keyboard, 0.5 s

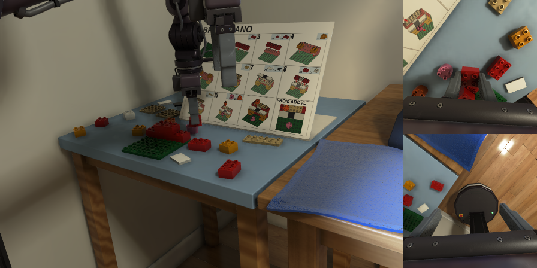R 24 119 588, 0 100 0, 6 0 -100, 110. L -46 307 946, 0 100 0, 1 0 -100, 30. Base. Camera 1129, -3 35 94, 100 9 0

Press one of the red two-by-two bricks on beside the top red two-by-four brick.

L> a29 r12 s14 e31 x30
